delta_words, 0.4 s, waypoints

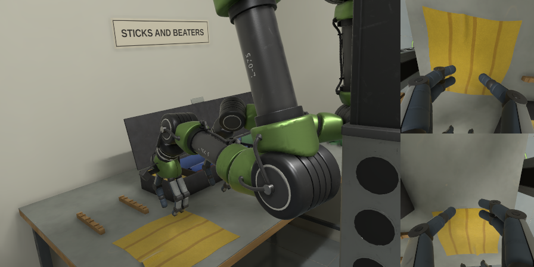R 28 387 923, 0 100 0, 69 0 -73, 41, tips 0 -30 146, 12 28 146, -12 29 147. L -110 386 792, 0 100 0, -69 0 72, 42, tips 0 30 145, 12 -29 147, -12 -29 146. Base. Camera 1295, -2 24 97, 100 8 0

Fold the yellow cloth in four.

R right 0 tipaway 0 open 1t500500500i500500500m500500500 L right 0 tipaway 0 close 1t500500500i500500500m500500500 B500572500
